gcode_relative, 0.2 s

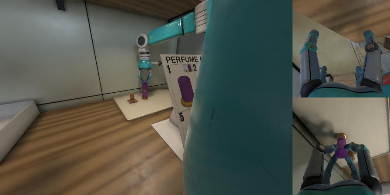R 431 -587 118, 0 -1 -100, 23 97 -1, 26, tips 0 -20 122, 20 0 122, 0 20 122, -20 0 122. L 335 105 165, 0 0 -100, 0 -100 0, 126, tips 0 73 123, 73 0 123, 0 -73 123, -73 0 123. Base. Head -60 23. Camera 123 -80 260, 47 -79 -39, -86 -51 0

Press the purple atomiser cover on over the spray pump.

T1 G91 G1 X0.1 Y0.1 Z-3.4 A0.0 B0.0 C0.0 S11.2
